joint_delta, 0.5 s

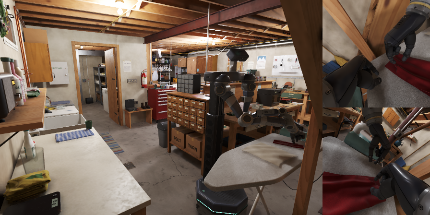R joints -8 46 -47 48 71 -47 -54, 524 171 65, 5 23 -97, 20 95 24, 11, tips 15 28 124, 15 65 126, 7 44 74, -10 40 66, -22 40 59. L joints 65 8 -45 96 37 -60 -28, 505 268 78, 20 -20 -96, -97 9 -22, 1, tips 15 -35 125, 16 -58 126, 6 -44 74, -10 -40 66, -21 -39 60. Torso joints 701. Base. Camera 917 -1456 630, -78 58 -21, 60 80 -1

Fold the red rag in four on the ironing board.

R415580478398471466553501t500500500i499500500m500499499r500500500l500500500 L513483508509495519457500t500500500
